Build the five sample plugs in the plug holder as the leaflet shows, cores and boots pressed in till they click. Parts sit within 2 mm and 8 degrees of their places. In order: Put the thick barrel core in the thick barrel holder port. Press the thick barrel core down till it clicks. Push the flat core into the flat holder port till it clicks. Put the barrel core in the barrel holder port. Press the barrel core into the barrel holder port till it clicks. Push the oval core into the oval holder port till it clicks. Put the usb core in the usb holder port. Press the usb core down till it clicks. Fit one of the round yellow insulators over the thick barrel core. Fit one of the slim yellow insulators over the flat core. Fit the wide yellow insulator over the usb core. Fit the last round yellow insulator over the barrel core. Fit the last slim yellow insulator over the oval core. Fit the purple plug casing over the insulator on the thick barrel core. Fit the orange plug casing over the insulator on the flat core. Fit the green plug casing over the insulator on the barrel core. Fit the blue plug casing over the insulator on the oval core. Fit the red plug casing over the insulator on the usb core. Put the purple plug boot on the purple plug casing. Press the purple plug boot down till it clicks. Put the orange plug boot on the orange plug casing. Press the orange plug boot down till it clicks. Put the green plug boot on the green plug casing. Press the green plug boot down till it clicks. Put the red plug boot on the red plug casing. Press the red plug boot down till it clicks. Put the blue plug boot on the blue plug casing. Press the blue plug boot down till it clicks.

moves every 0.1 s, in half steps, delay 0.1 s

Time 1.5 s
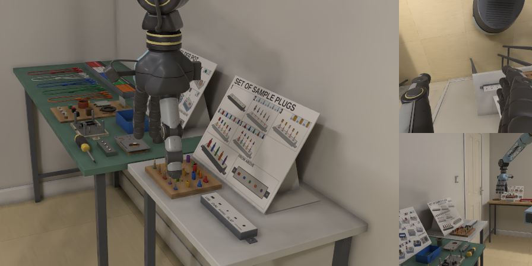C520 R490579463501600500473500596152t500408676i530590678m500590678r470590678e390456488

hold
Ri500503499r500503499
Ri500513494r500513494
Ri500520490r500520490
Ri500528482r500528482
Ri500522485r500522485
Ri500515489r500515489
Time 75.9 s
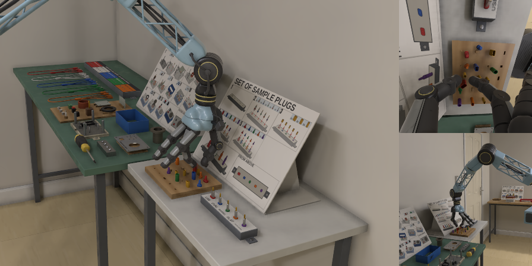C520 R507646597494600497412493453014t500479676i530624657m500517678r470624657e420506601

R500522500
R500514500
R500506500
hold
hold
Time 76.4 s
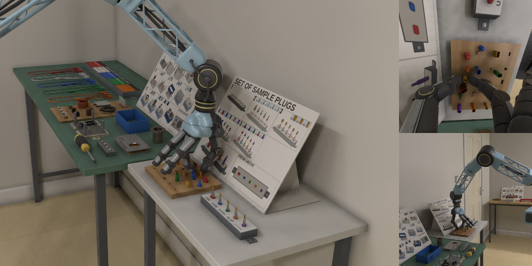C520 R507650597494600497412493453014t500479676i530624657m500517678r470624657e421508601

hold
R500500498t500504500m500497500
Rt500506500m500496500
Rm500496500
Rt500506500m500495500
Rt500503500m500499500
Rt500503498i500499501m500495498r500499501
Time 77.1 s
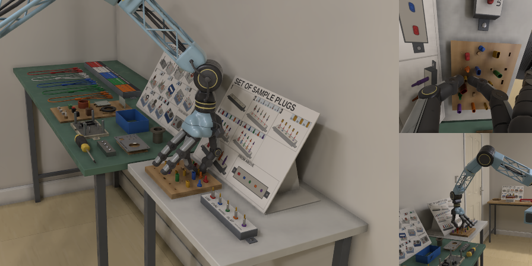C520 R507650597494600497412493453006t500485676i530624657m500514678r470624657e422508601

Rt500506497i500495504m500490496r500493506
Rt500508496i500493506m500486494
R500494500i500493506r500492506
R500484500t500508497i500492506r500492506
R500466500i500492506r500492506
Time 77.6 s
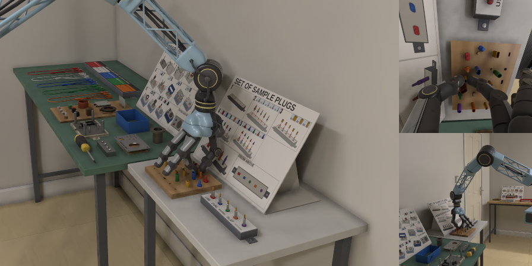C520 R507650597494600497412493453003t500486676i530618663m500513678r470617663e421508601

R502446500i500492506r500492505
R510436480i500492505r500492505
R520440446i500492505r500492505e500472476
R534460410i500496503r500492505
R542480388i500495503r500492505
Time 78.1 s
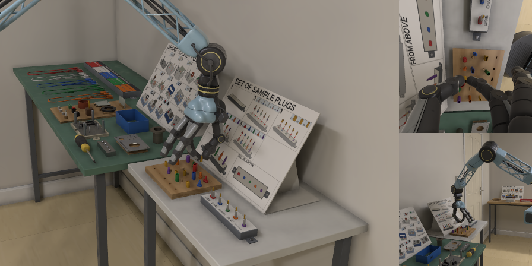C520 R510636590494600497412493453003t500486676i530606671m500513678r470605671e419501598

R546496378
R548500376i500501499r500496502
R548500376
R546500374
R546500374
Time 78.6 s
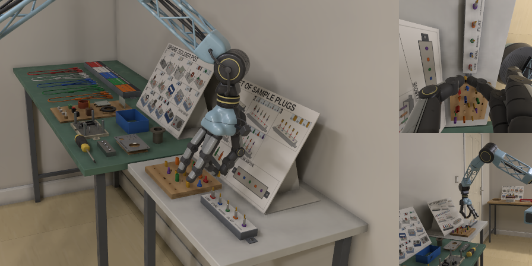C520 R522635559494600497412493453003t500486676i530601674m500513678r470597676e431501584

R548500376r500499500
R544502384
R540502398
R530506422r500498501
R518510448
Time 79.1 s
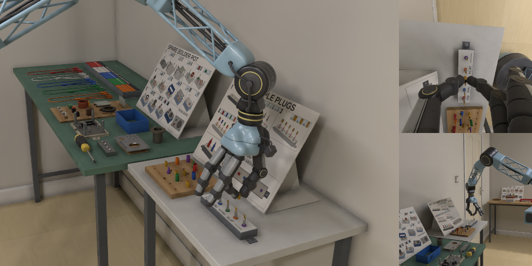C520 R533635529493600497412493453003t500486676i530602674m500513678r470596676e444506567

R510510474
R504506490
hold
hold
hold
R500502498
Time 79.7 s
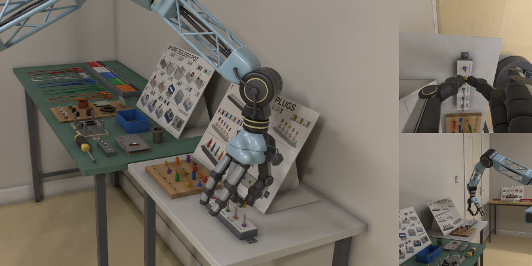C520 R535637524494600497412493453003t500486676i530602674m500513678r470594677e448508563

R500506496
R502508494
R502510494
R502510494
R502510494
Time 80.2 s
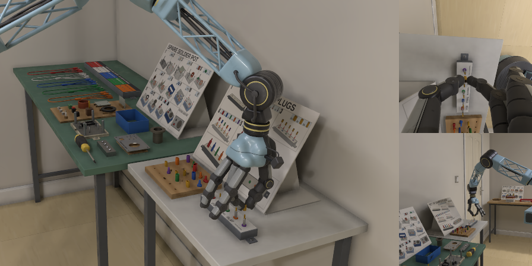C520 R536639523494600497412493453003t500486676i530602674m500513678r470594677e449509563

R502508494
R502508496
R500508498
R500508500
R500510500
